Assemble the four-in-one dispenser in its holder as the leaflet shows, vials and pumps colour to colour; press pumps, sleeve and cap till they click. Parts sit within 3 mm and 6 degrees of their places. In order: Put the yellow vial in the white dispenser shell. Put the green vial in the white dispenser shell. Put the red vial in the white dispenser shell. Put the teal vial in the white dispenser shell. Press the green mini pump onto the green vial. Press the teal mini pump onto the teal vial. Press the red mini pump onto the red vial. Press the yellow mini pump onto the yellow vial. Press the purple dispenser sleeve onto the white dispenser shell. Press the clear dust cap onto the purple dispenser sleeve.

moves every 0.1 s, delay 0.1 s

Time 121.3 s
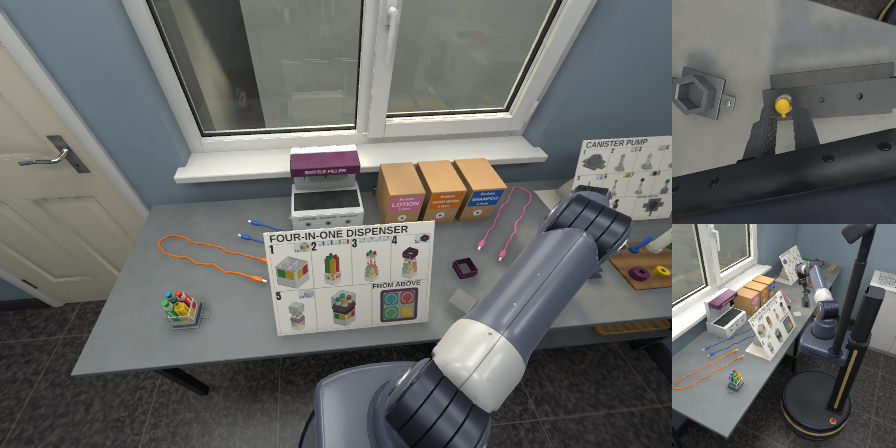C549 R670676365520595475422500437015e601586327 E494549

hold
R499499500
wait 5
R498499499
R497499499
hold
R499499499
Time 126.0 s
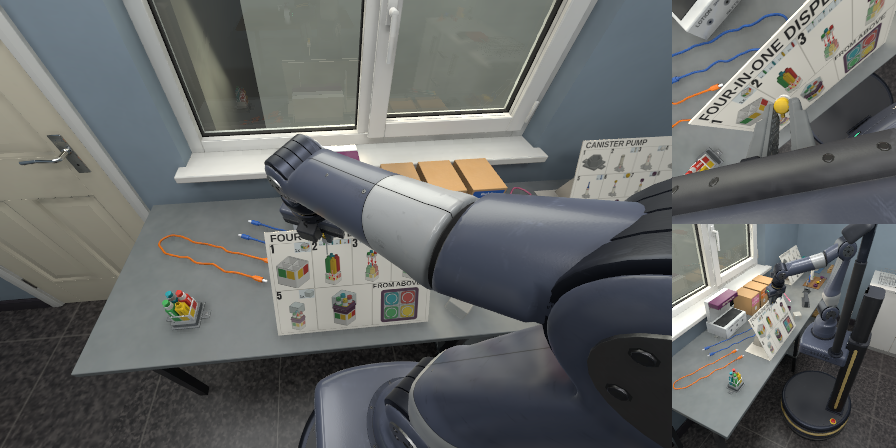C549 R494613342509595529596500471014e541526267 E494549

R436514482499475501500
R437516485500476501500
R437519488500478501500
R436522491500480501500
R436525494500482501500
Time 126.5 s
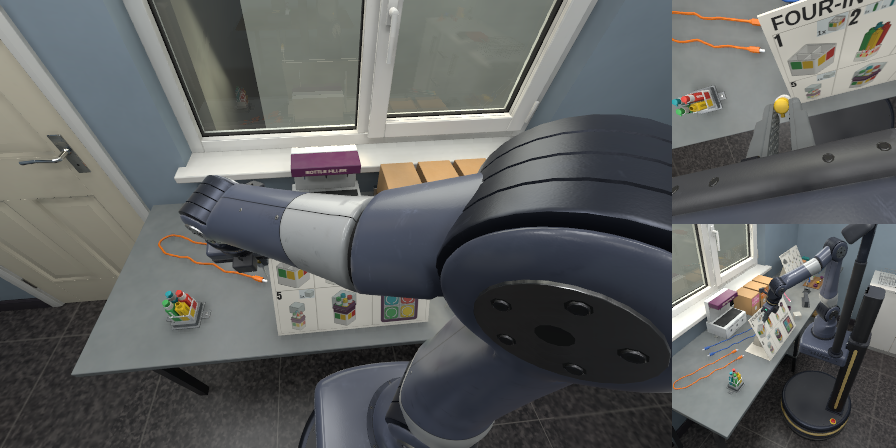C549 R461621333496595529599499516014e528527276 E494549

R438526497501484501500
R438528499501485501500
R440528500501486502500
R440527500501487502500
R443526499501488501500
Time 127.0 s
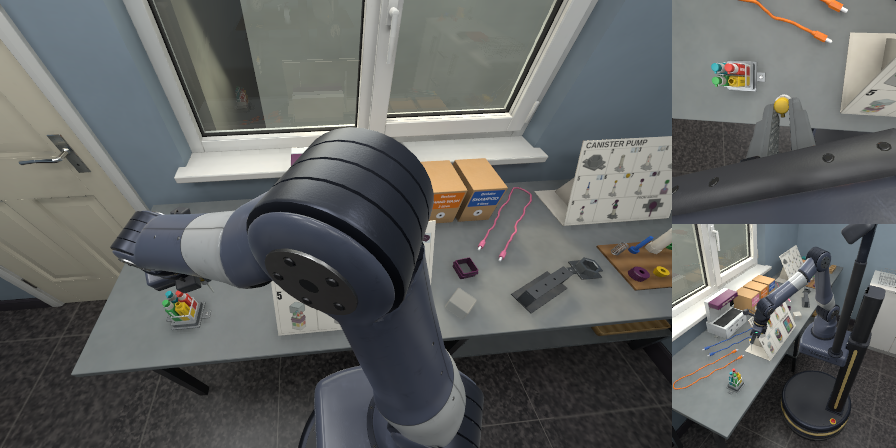C549 R428636330487595528590500544014e503535285 E494549

R450524499501490501500
R460519500500492501500
R474512500500495501500
R485507500
R494502500501499501500
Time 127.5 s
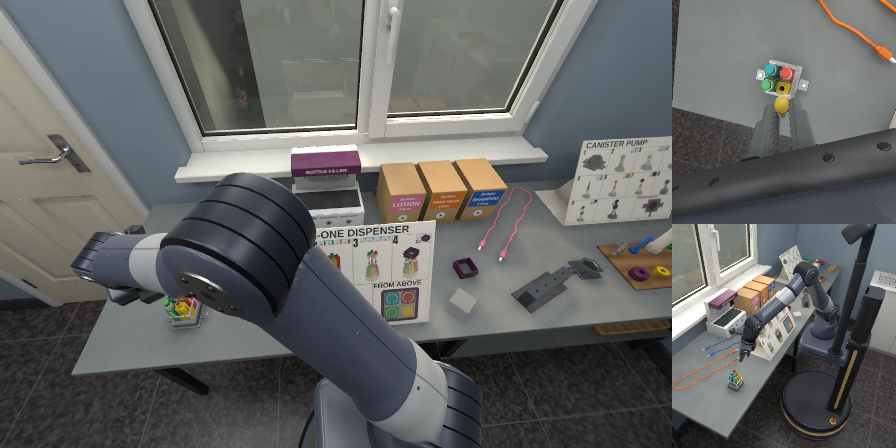C549 R405647330482595526581500558014e485547290 E494549

hold
hold
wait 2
R501500500
R502500501
hold
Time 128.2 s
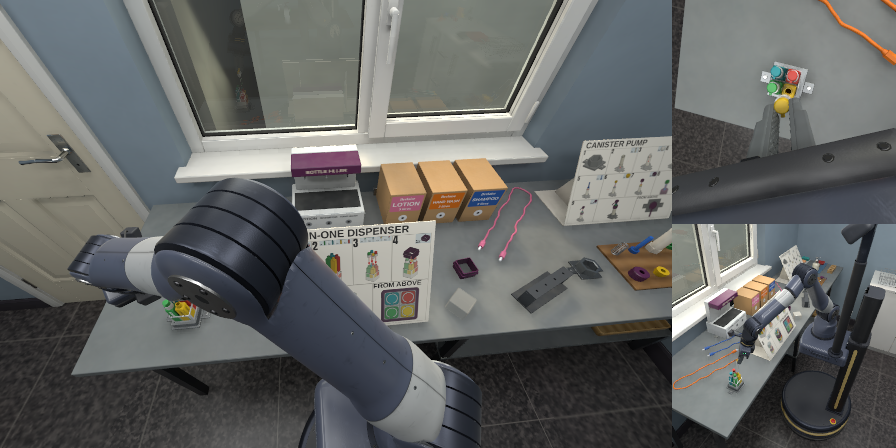C549 R403647330481595527581500559014e483548290 E494549

hold
hold
R499504502499500500500
R497510505499500501500
R498514505
R500514502500500501500
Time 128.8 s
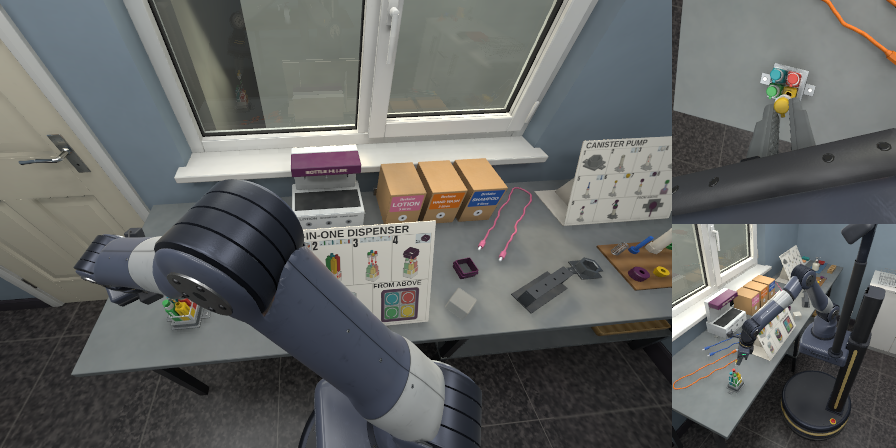C549 R402650331480595526581501559014e482549291 E494549

R501515500502500503500
R502517499504500506500
R504517497506500507500
R504514497506500507500
R502508498
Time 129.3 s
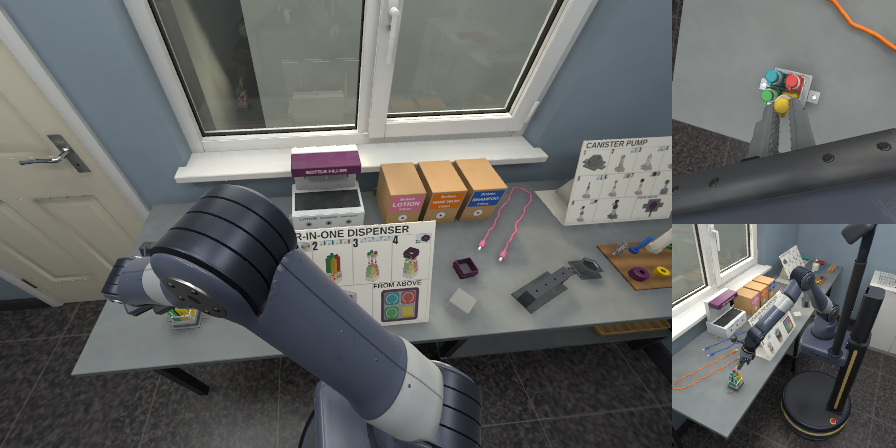C549 R403659331473591532581504559014e480551291 E494549

R501502499501499502500
hold
R501499500500500500500
hold
hold
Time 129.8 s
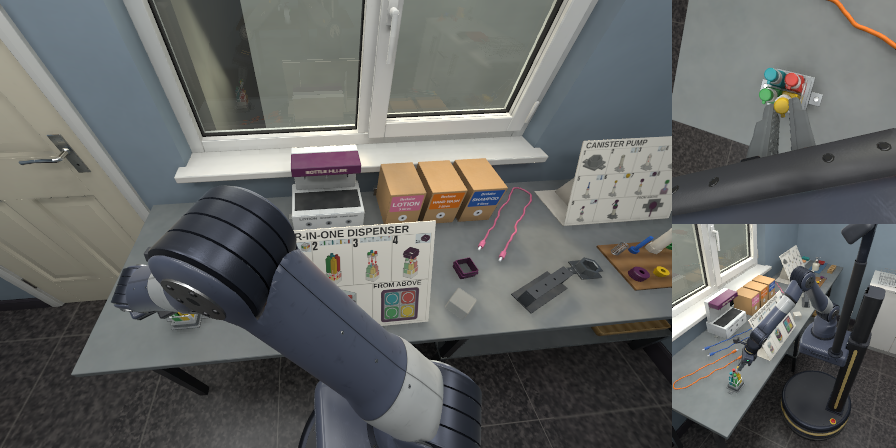C549 R403661331470590533580505559014e480551291 E494549

R501504500
R501508500
R500510500
R500508500
R500506500
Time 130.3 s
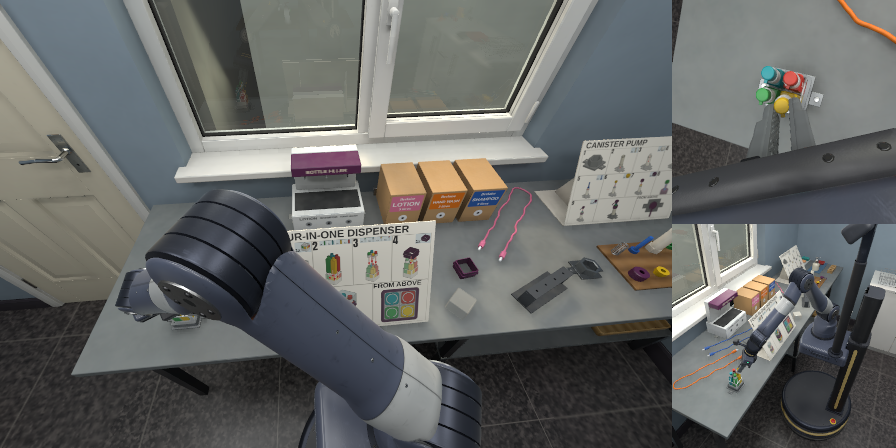C549 R403664331470590533580505559014e479553291 E494549

R500503501
hold
R500500501
R500500501
R500500501
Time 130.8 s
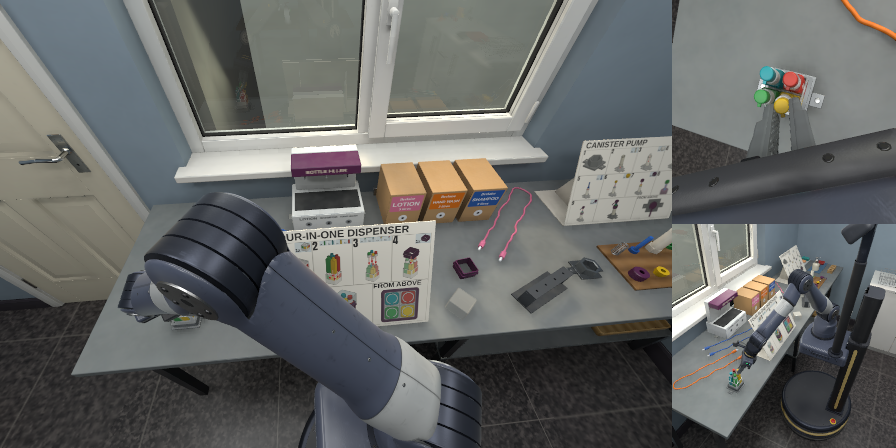C549 R403666331470590533580505559014e477554292 E494549

R501500501499500499500
R501500501
R500501501498500498500
R500501500498500497500
R501500499497500497500
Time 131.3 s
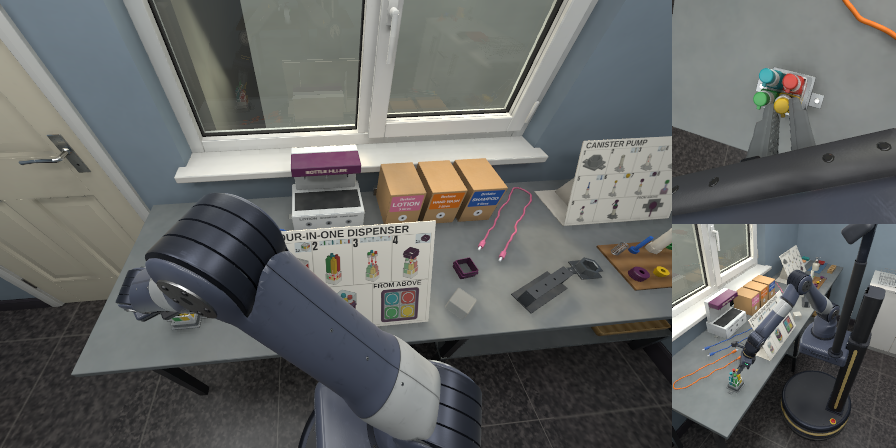C549 R402667332473591531581504559014e477555293 E494549

R502500499497500497500
R501500500498500498500
hold
hold
hold
R501501500499500498500
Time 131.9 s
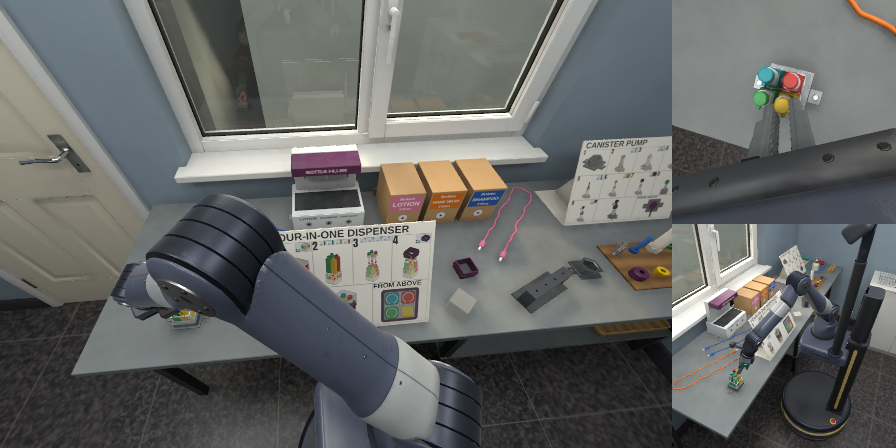C549 R402667332476593528581503559014e476556293 E494549

R501504500497500496500
R501505500497500497500
R502506500
R501506499
R501507499
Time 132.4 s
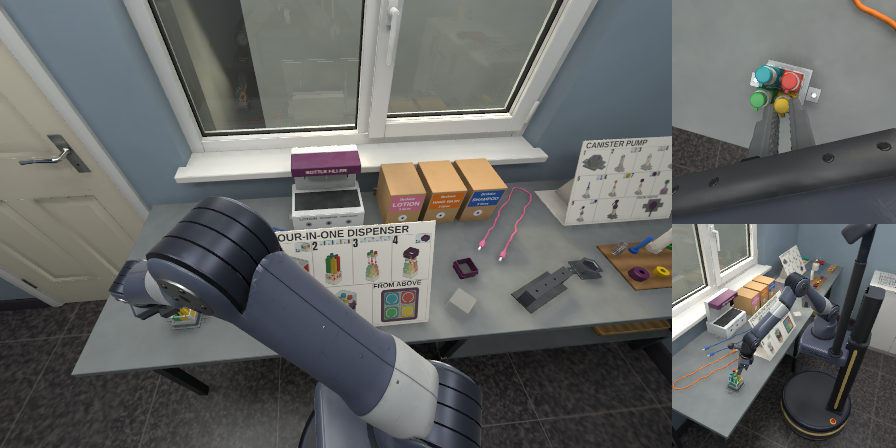C549 R402669332479594525581502559014e474558294 E494549

R501507500
R502507500
hold
hold
R501503500
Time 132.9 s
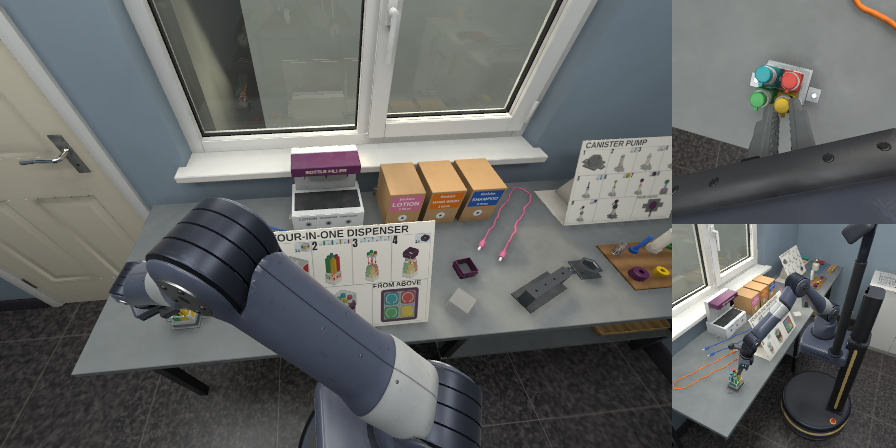C549 R402669332479594526581502559014e474558294 E494549

R501501500500501500500
R500500500500503500500
R501500500500505501500
R501500500500507501500
R501500500500507500500
R500500500500507500500
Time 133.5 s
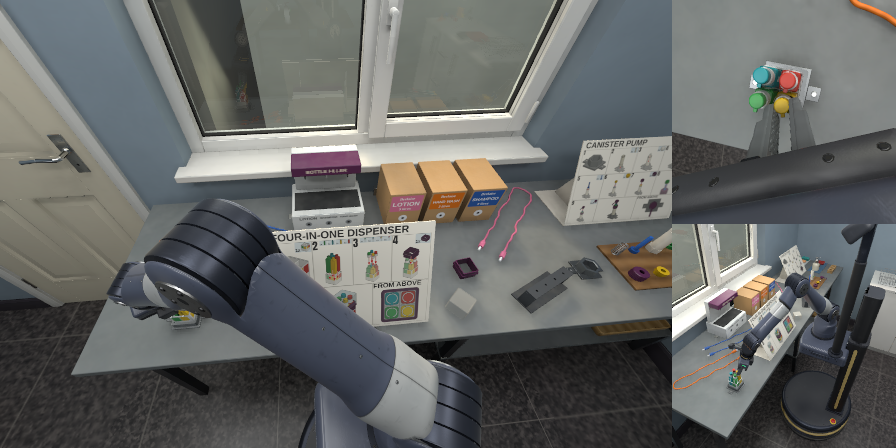C549 R402669332481594527585502553014e474558294 E494549

R501500500500507500500
R501500500500508500500
R500500500500508501500
R500500500500506501500
R501500500500504500500
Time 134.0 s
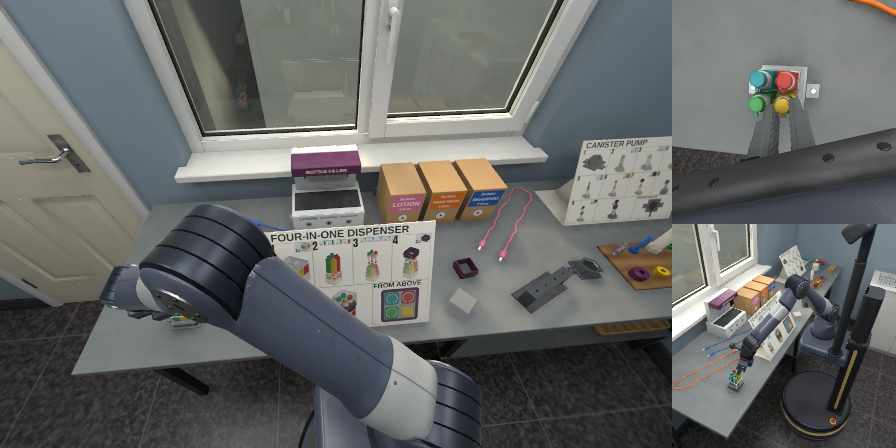C549 R402669332485594529591502542014e473559293 E494549

R501500500500503500500
hold
hold
R501499500500501500500
R501497500500502500500
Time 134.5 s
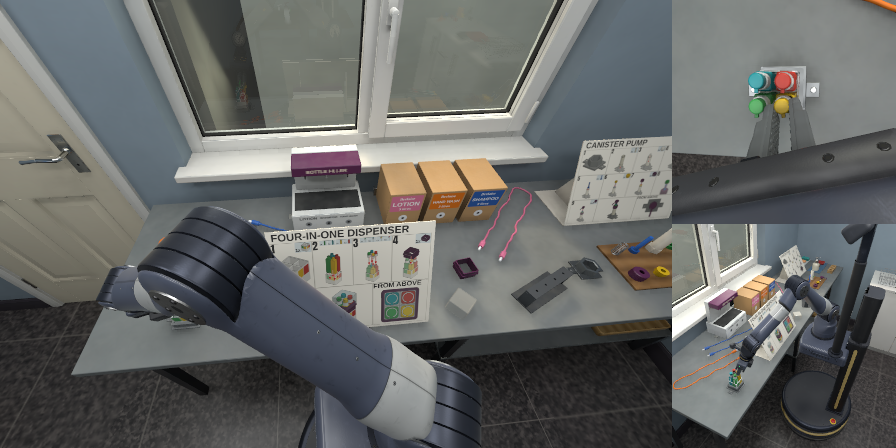C549 R402669332486594530593502537014e472560293 E494549

R501496500500505500500
R501496499500508500500
R500497500500509500500
R500497500500508500500
hold
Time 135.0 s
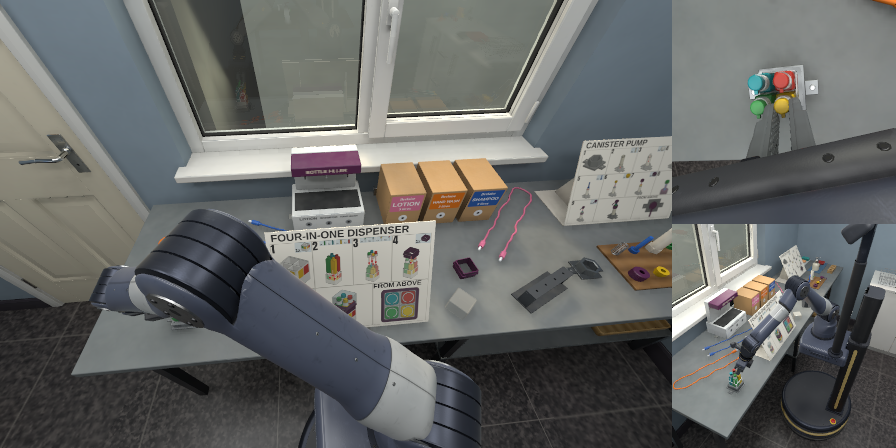C549 R402668332490594531596502527014e472560292 E494549

hold
hold
R501501500500501501500
R501503500500502500500
R501504500
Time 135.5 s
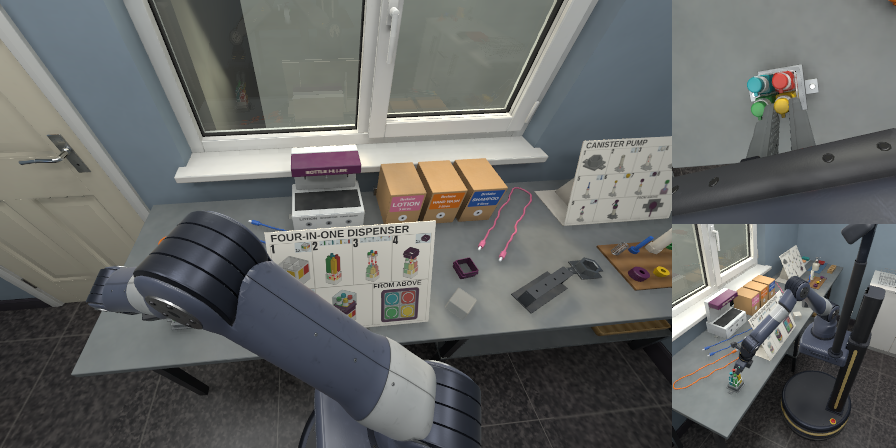C549 R402668332491594532597502522014e471561292 E494549

R501505499
R501505499
R502507500
hold
hold
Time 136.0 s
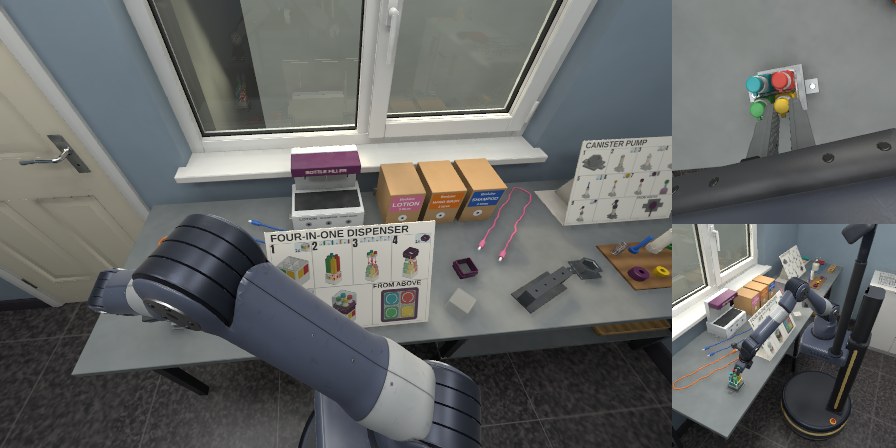C549 R402669332491594532598502522014e470561292 E494549

R501502500500500500510
R501496500500500500504
R502483498
R506470495500499501540
R520466490499496500540
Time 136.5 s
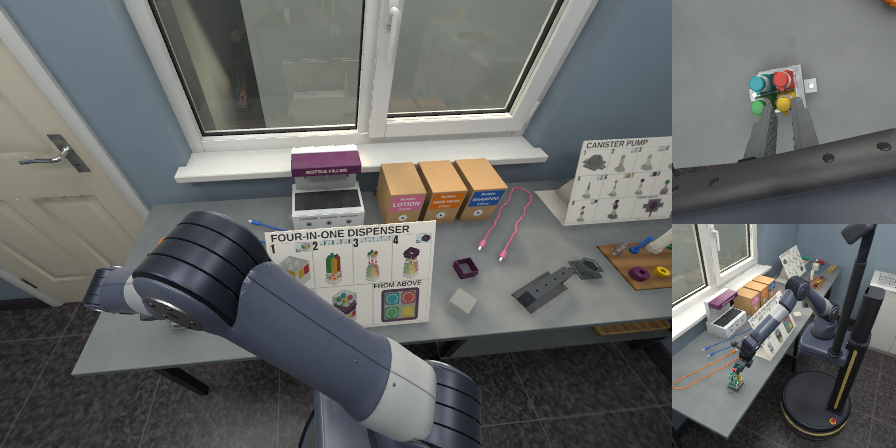C549 R403663331491594532597502523024e474557291 E494549

R536466486498492498540
R547468484498490498539
R551469482498489498500
R553469481498488497500
R555469482498488497500
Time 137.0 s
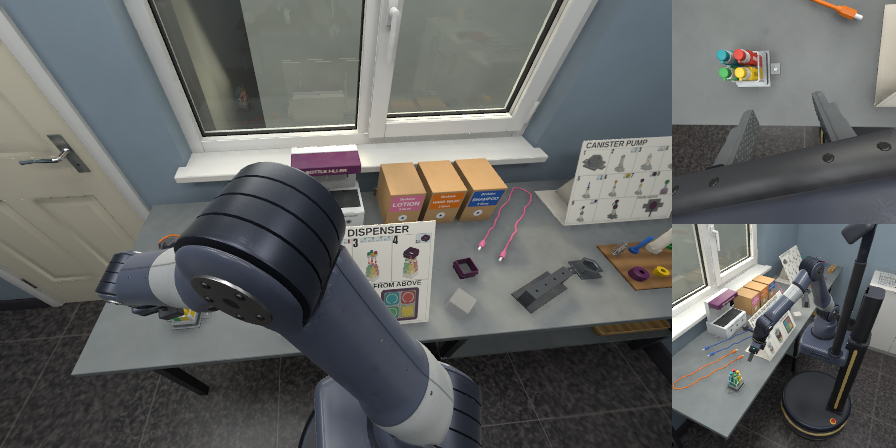C549 R424647323488595528592500538064e491541286 E494549

R555471485498490498500
R557472490498492498500
R559474498498494498500
R559477506498497498500
R559481515498500498500
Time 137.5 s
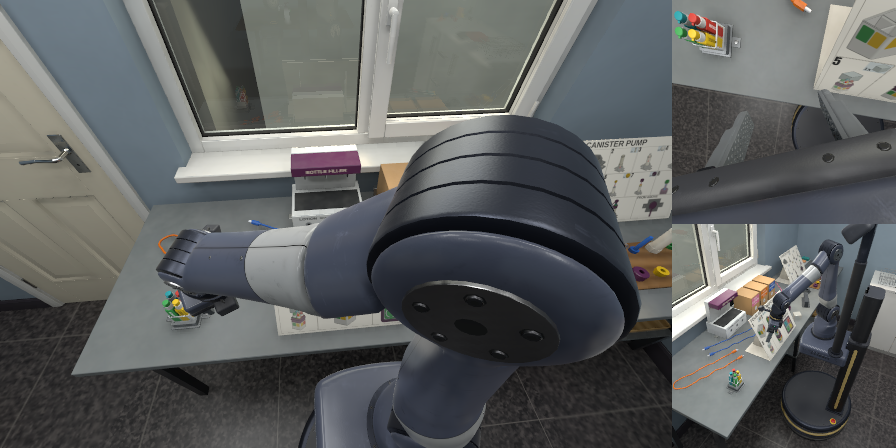C549 R453632319487596523585499552072e522528277 E494549

R558485523498503499500
R556489531498506499500
R554492536499508499500
R551496540499508499500
R550498542499508499500
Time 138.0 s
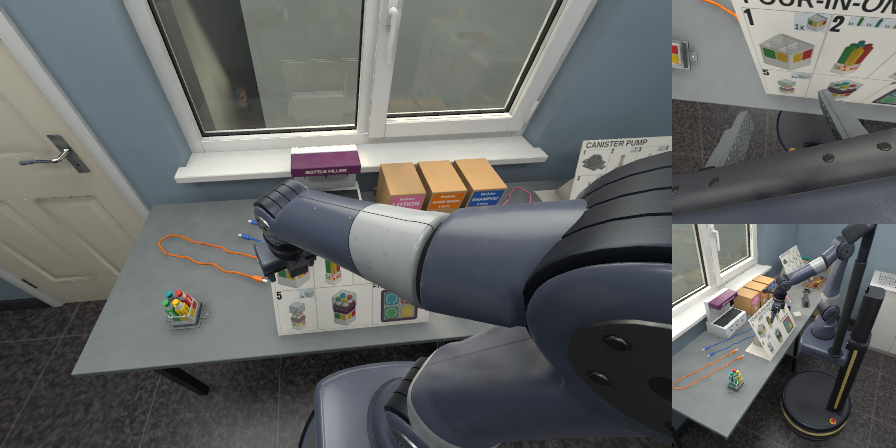C549 R483626334489597521589501545072e540526269 E494549

R553499539500509500500
R556500533500509500500
R560500527500509500500
R562500523500509500500
R564500516501508500500
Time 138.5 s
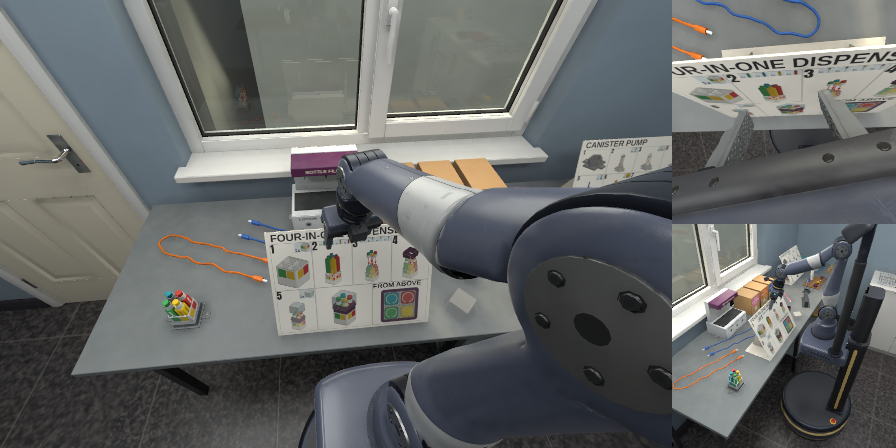C549 R511625351491597520595503530072e539526269 E494549

R566500511501508500500
R565500505501509500500
R566501500501509500500
R566503494502509499500
R565505491502509499500
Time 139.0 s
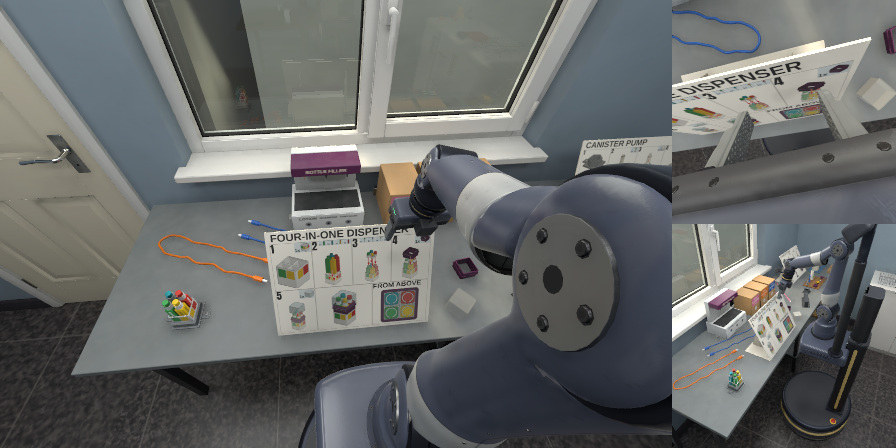C549 R546626355492597524599504516072e539526269 E494549

R563511493502508499500
R562519498502506499500
R558528506502503499500
R552536513502500499500
R545543520502496499500
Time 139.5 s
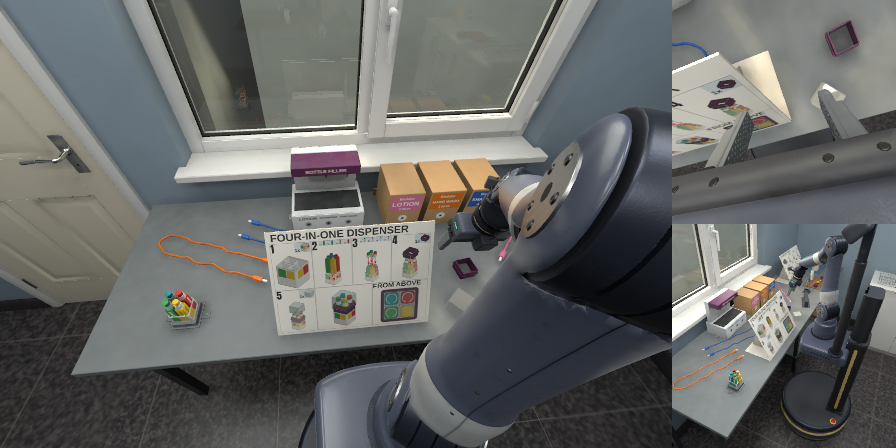C549 R577635355494596528600504506072e544527279 E494549

R538546524503494499500
R536548525503493498500
R536547523503493498500
R537543518503493498500
R537538514503495498500
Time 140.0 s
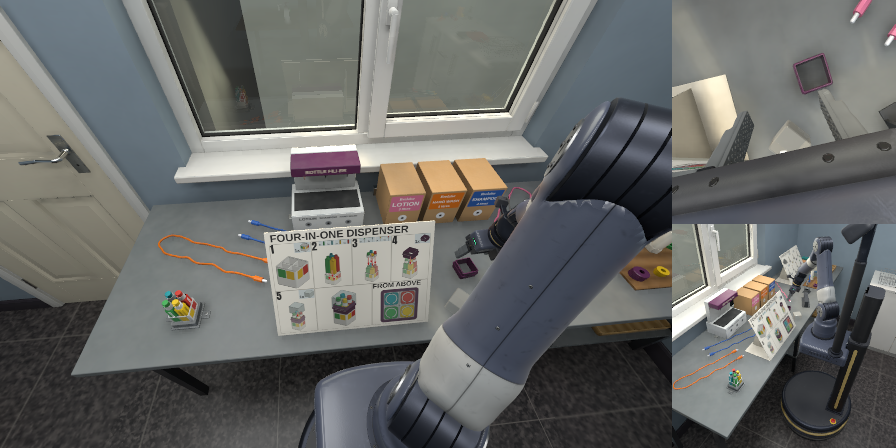C549 R597660367492594532598502518072e565538304 E494549

R530528509503497499500
R521518505502498499500
R510508501
hold
R500500500
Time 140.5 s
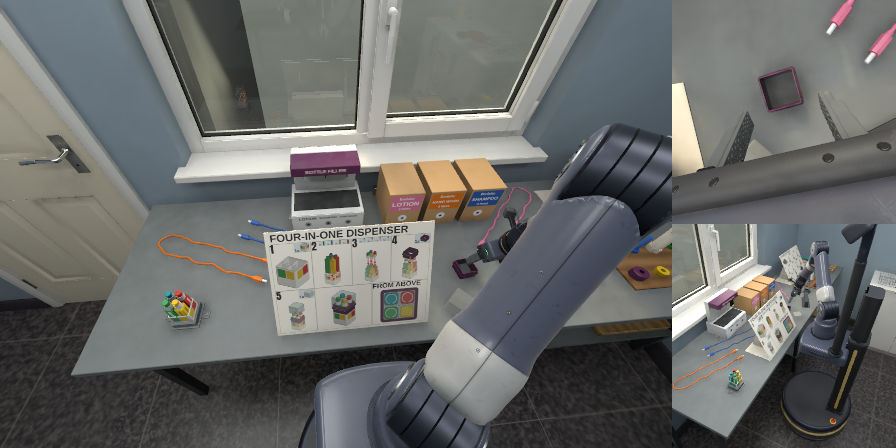C549 R608671370492594534597500523072e578548313 E494549

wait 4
R499500499
hold
hold
hold
R497511502
R495523505
R494528508500499500500
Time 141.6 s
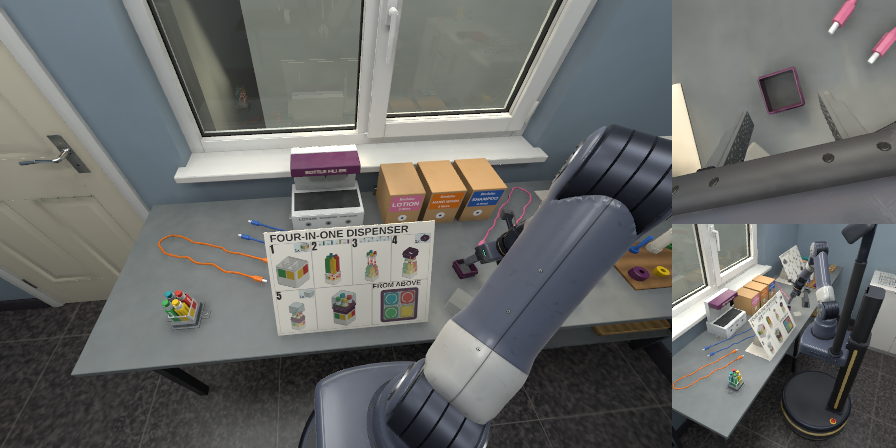C549 R607674371492594534597500523072e579549314 E494549

R494527508
R496523507501500500500
R497519506
R498513504
R499508503
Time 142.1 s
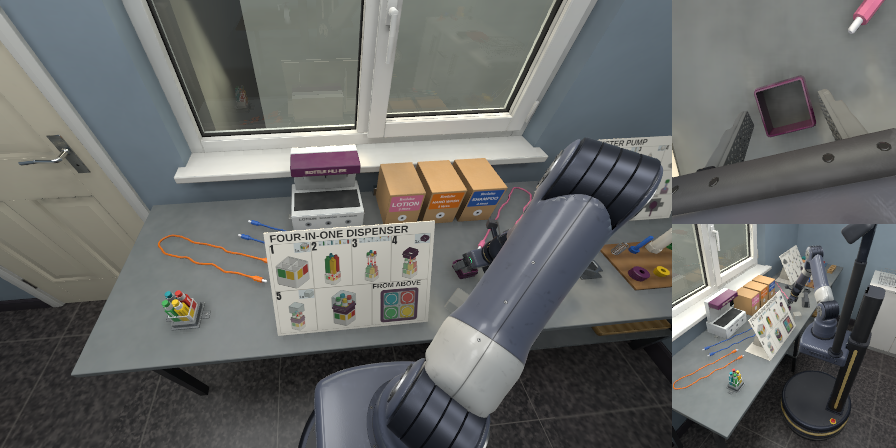C549 R605687375492593535597500523072e583558322 E494549

hold
hold
R500499499500500500460
R500500499500500500460
R499500499500500500460
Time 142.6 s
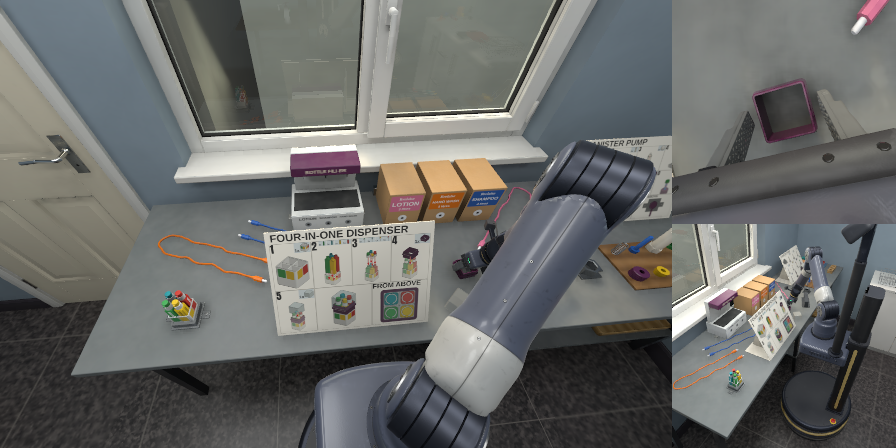C549 R605688376492593535597500523066e583559323 E494549

R499499499500500500460
R500499499500500500460
R500499500500500500490
R500500500500500500490
R499500500500500500490
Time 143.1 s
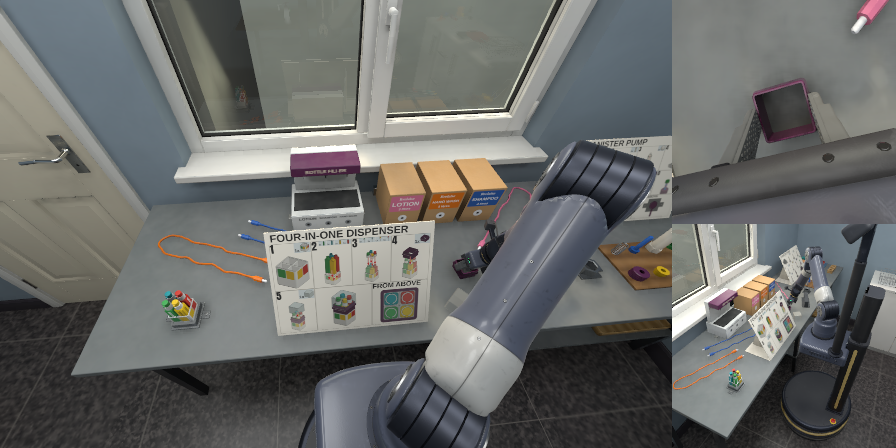C549 R605688376492593535597500523052e583559323 E494549

R500499499
R500499499
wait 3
R499484499
R498466499
R495450498
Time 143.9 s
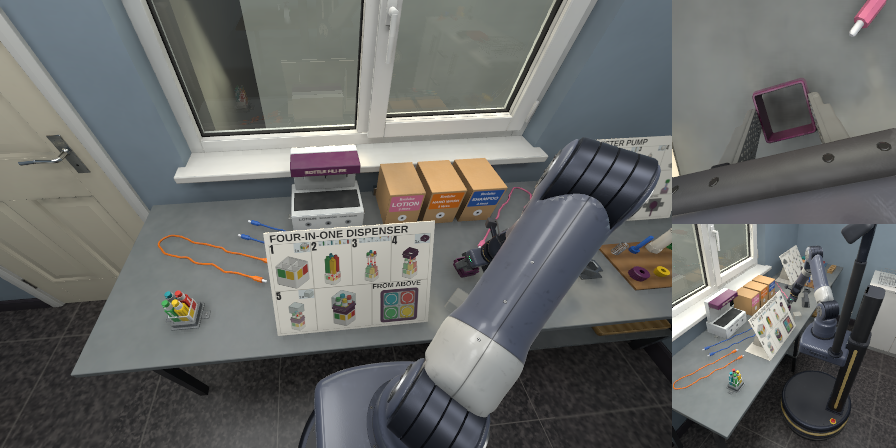C549 R605684375492593535597500523052e583558322 E494549

R492441497
R490436496
R487436494
R482437490
R478439487500499500500
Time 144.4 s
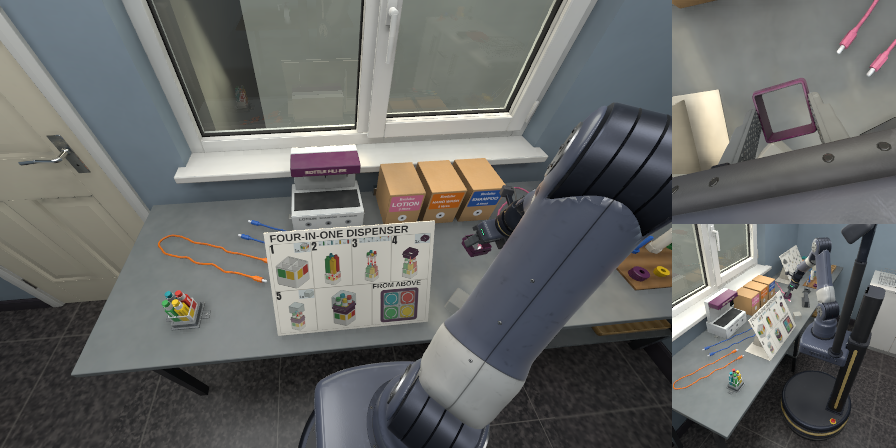C549 R600652373492593535597500523052e568540307 E494549

R476440484499498500500
R474441484499497501500
R469444486500496501500
R464448489500494500500
R455454494500491500500
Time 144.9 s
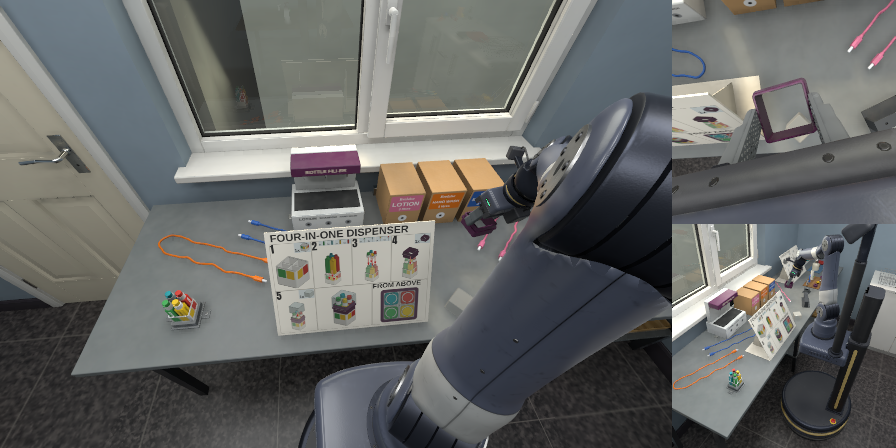C549 R585620366490593534596500528052e550528285 E494549

R447463500500488501500
R440472507500485501500
R436480511500483501500
R436490513500482501500
R434495514500482501500
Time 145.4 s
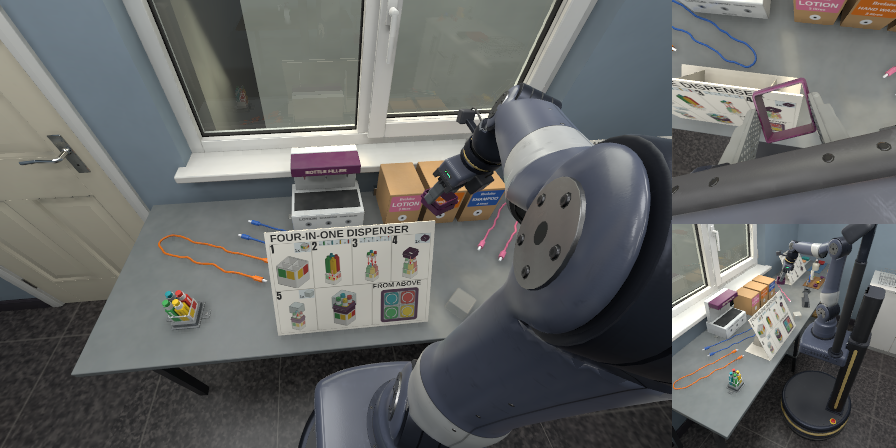C549 R555604367483594531586499551052e540526272 E494549

R433498512500482501500
R433499507500482501500
R433500502500482501500
R432500497500482501500
R432500493500482501500
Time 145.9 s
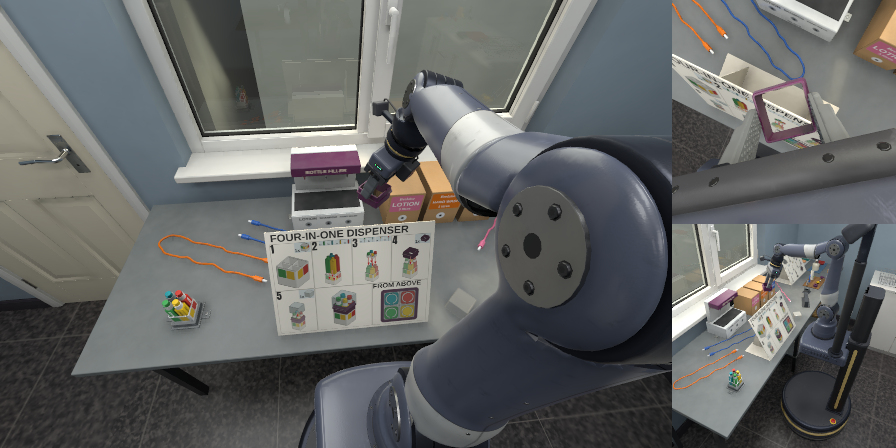C549 R519603370474594523565500576052e539526275 E494549

R433500488500483502500
R435500483500483502500
R436499478500483501500
R437499473500483501500
R440500469500483501500
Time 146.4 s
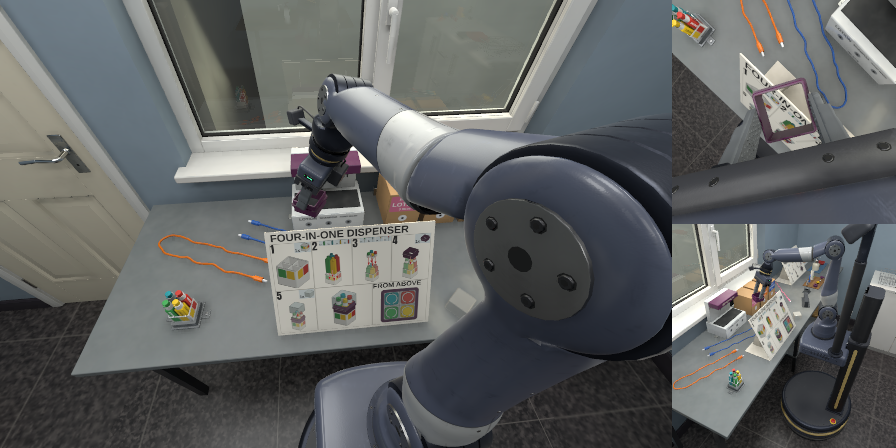C549 R481603359468594513535500594052e535527278 E494549

R444501464500483501500
R446502460500483501500
R446507460499484501500
R446513462499484501500
R446521468499486501500
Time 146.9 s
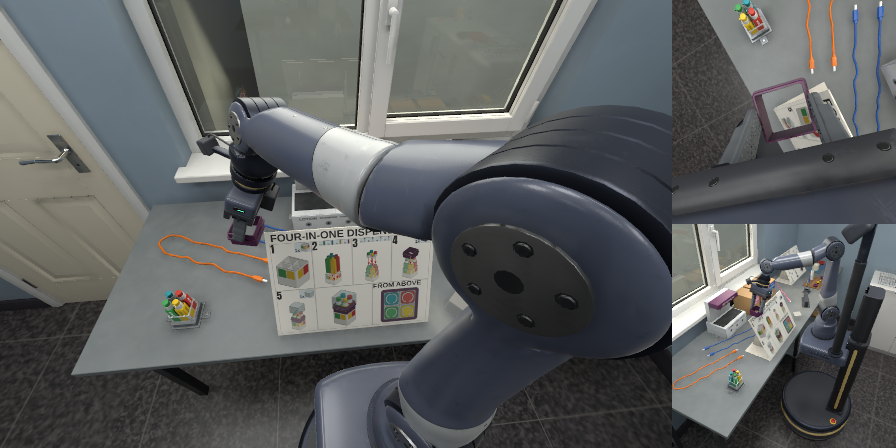C549 R455605341466594503509500600052e531527278 E494549

R446527475500488501500
R448536485500491501500
R451543493499494501500
R455549501499496501500
R459551507
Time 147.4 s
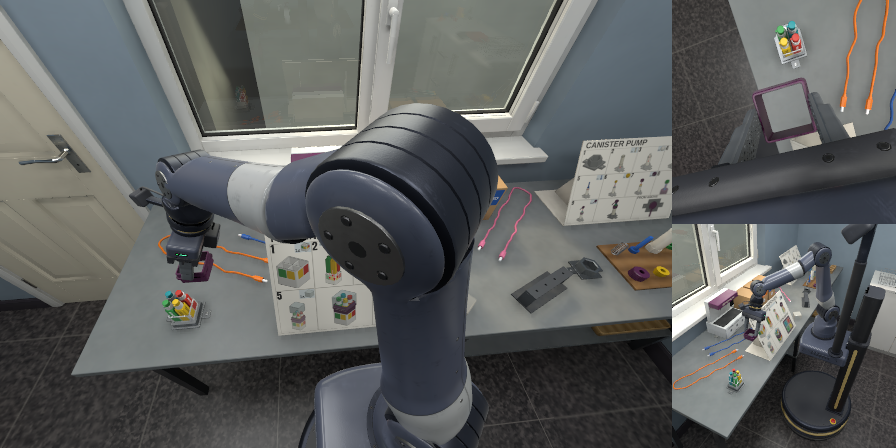C549 R428623331466594497492501600052e514532288 E494549

R461552509
R461552510
R460548508501499502500
R460541505
R466529500
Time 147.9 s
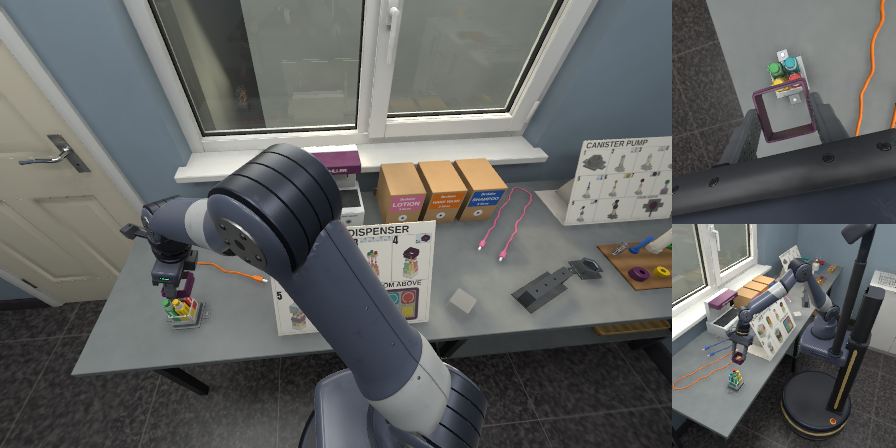C549 R404651336465593496490500599052e486550301 E494549

R474517498
R487506498
hold
R500500499
hold
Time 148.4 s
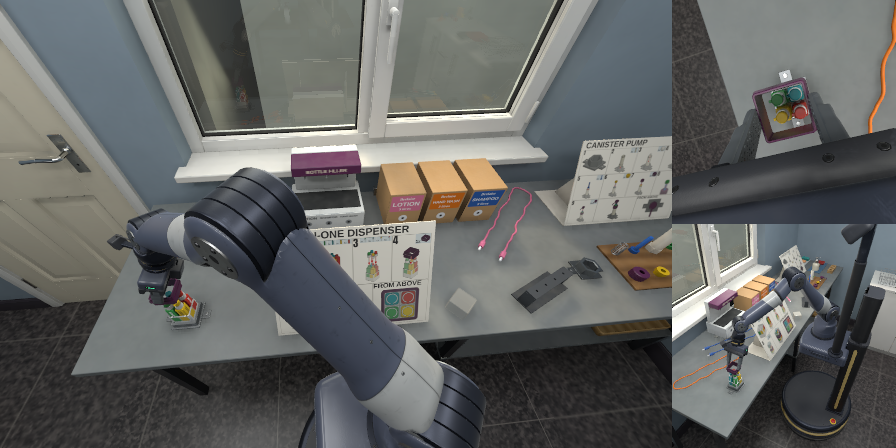C549 R397656335464593497490500599052e481555302 E494549

R501501500
R501504499
R501508499
R501510499500501500500
R501510500
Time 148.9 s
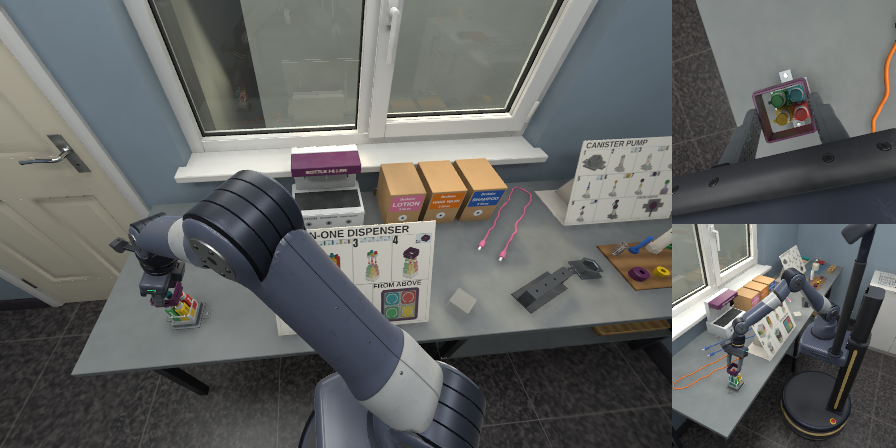C549 R397659335464593497490500600052e480556303 E494549

R501509500
R501509500
R501509500
R501509500
R501509500
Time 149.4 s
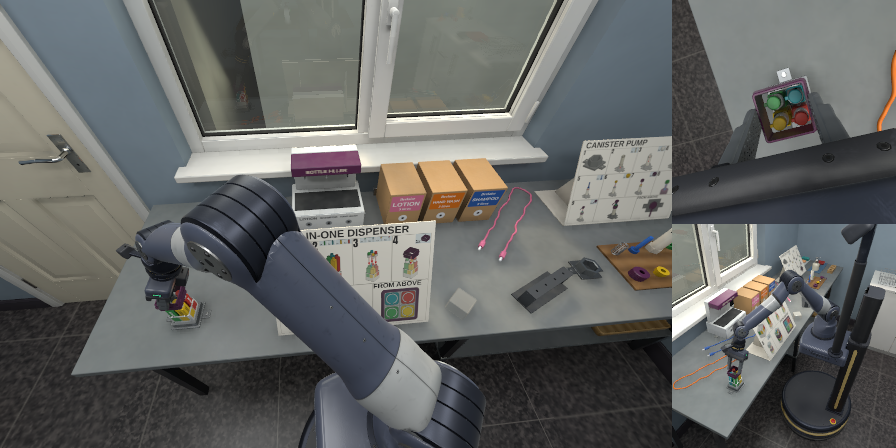C549 R397665335464593497491500600052e478559304 E494549

R501510500
R501513500
R501516500
R501515500
R501513500
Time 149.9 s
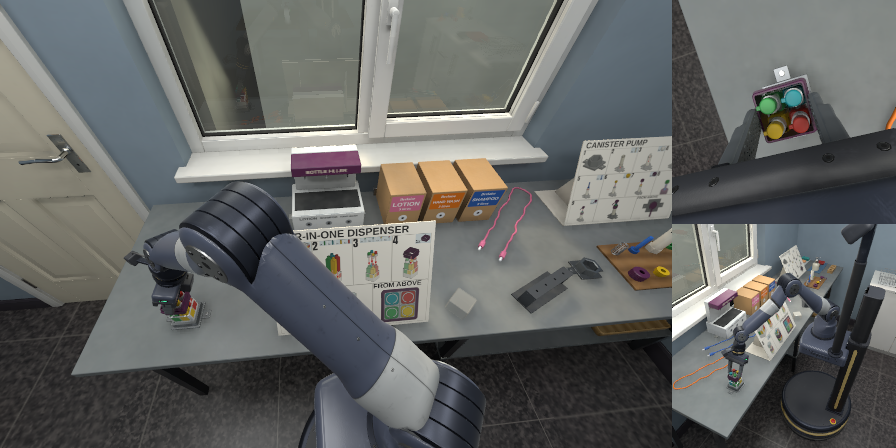C549 R397672335464593497491500600052e475563305 E494549

R501510500
R501508499
R501509499
R501511499
R501511499
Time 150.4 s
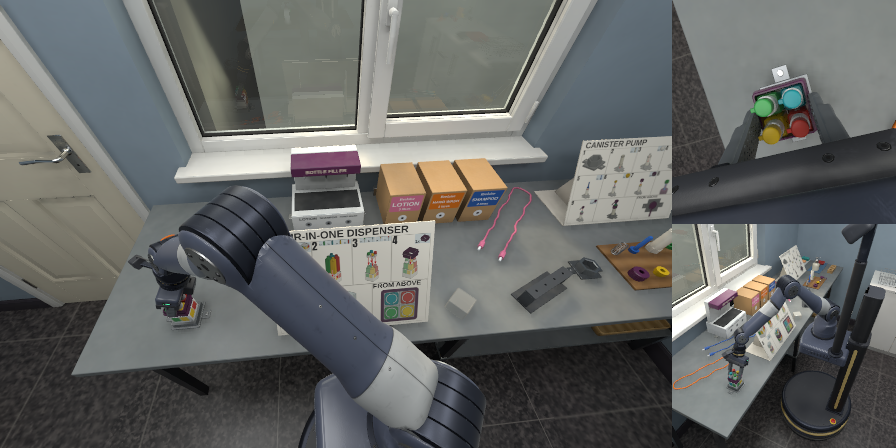C549 R397675335464593497491500600052e474564306 E494549

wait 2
R500505499500500499516
R500498499500500500500
R501484500
R504469500500500501511
R513461499500499500500
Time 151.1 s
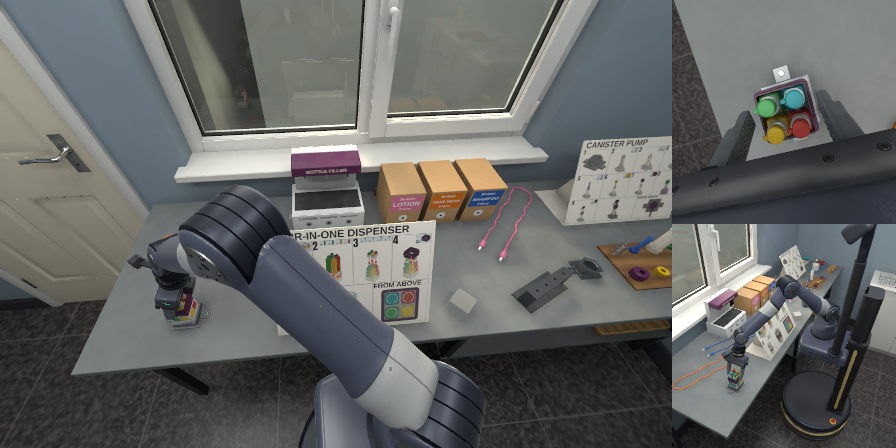C549 R397672335464593497491500600068e475563305 E494549

R523460497501498499500
R537461495501497499500
R550464492501496499500
R556466492500496498500
R557467492500496498500
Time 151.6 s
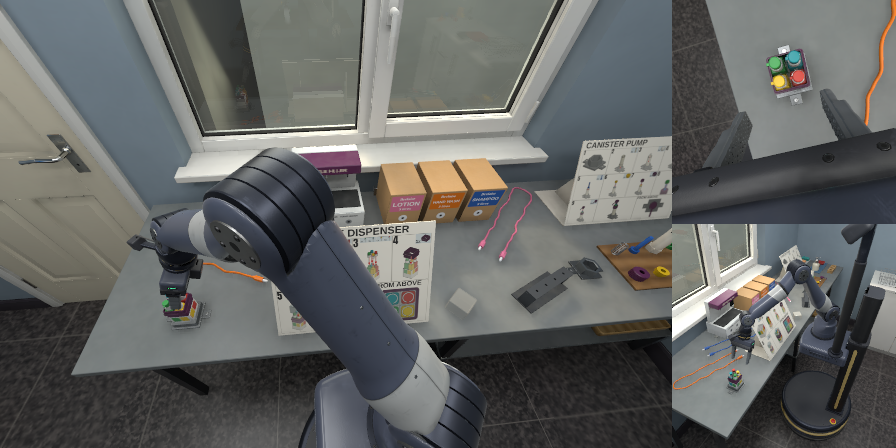C549 R412652333464593496487499599076e491546300 E494549

R558468493500496498500
R559469494500497498500
R561471498500499498500
R563474501500501498500
R563479506500503498500
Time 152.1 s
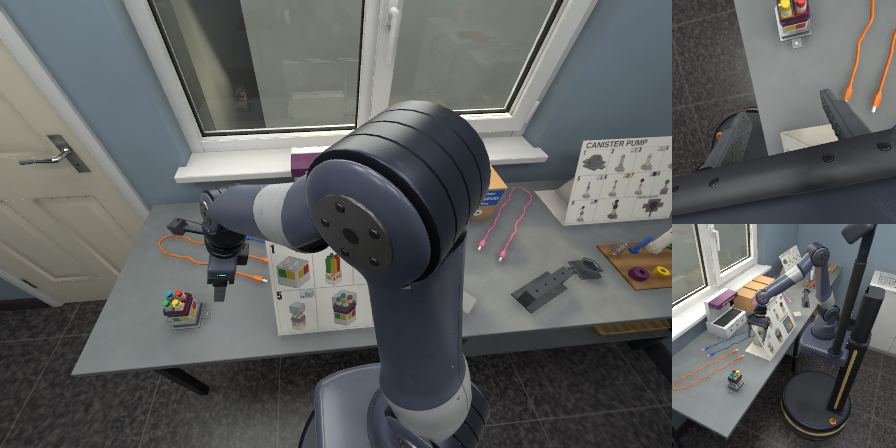C549 R443635331467594495481499598076e516531289 E494549

R564482510500504498500
R565487514500506498500
R565491517500509499500
R564495518500511499500
R565497516500512498500
